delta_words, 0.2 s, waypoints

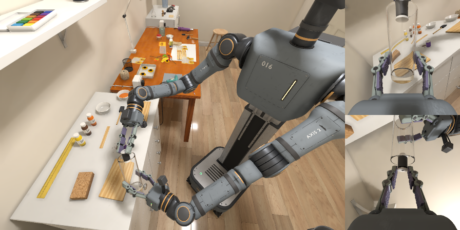R -166 505 293, -12 32 -94, 91 -34 -23, 26. L -142 616 223, -85 9 52, 52 34 79, 60. Camera 743, 1 74 67, 100 -2 0

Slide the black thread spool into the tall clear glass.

R right 2 down 7 near 4 tipaway 0 close 6 L up 1 tipaway 0 close 10
